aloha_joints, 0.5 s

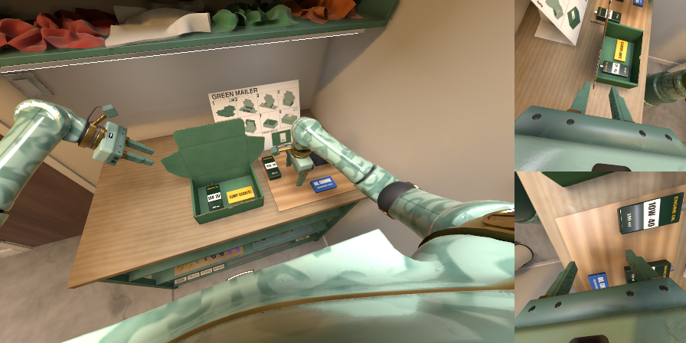R joints 29 35 -32 98 89 -128 -13, 428 -275 972, 0 0 -100, 100 0 0, 88. L joints 59 38 -49 73 124 -100 -35, 539 195 1110, 2 -61 -79, -100 0 -2, 35. Torso joints 485. Base. Camera 97 -22 1514, 57 -18 -80, -30 -95 0
[1.036, 0.657, -0.858, 1.279, 2.165, -1.737, -0.610, 0.32, 0.501, 0.604, -0.559, 1.706, 1.554, -2.242, -0.222, 0.80, 0.485, 0.000, 0.000, 0.000]

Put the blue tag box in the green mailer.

[1.037, 0.656, -0.858, 1.278, 2.165, -1.737, -0.610, 0.32, 0.304, 0.798, -0.345, 1.669, 1.517, -2.040, -0.587, 0.81, 0.485, 0.000, 0.000, 0.000]
